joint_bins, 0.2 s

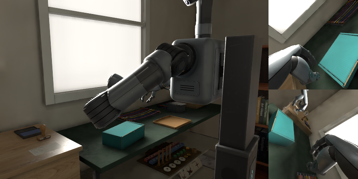R joints 27 92 -62 110 4 16 46, 543 -269 990, 43 16 -89, 41 84 35, 27, tips 17 25 123, 25 68 124, 6 69 125, -13 40 67. L joints 21 58 -47 133 24 -72 54, 485 127 977, 0 1 -100, -96 27 0, 25, tips 17 -26 124, 25 -68 124, 6 -68 124, -13 -40 67. Torso joints 738. Base. Camera -291 869 1296, 63 -76 -16, -77 -63 0

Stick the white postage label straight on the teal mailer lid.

100 116 161 114 104 133 92 73 128 128 128 128 128 128 128 128 128 128 128 128 128 128 128 128 128 128 128 67 128 128 128 128 128 128 128 128 128 128 128 128 128 128 128 128
